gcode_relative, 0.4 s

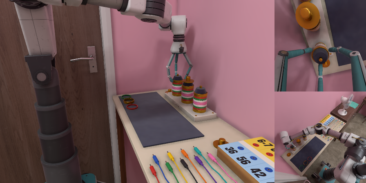R 647 110 114, 0 -1 -100, -70 71 -1, 62, tips 0 -37 199, 32 19 199, -32 19 199. Base. Camera 170 -869 416, 23 92 -32, 97 -25 -4

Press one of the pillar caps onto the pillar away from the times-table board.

G91 G1 X0.2 Y0.2 Z19.3 A0.0 B0.0 C0.0 S65.3
M100 (thumb) 0.0 -1.0 1.0
M100 (index) 1.0 -0.1 0.0
M100 (middle) -2.0 0.5 0.0
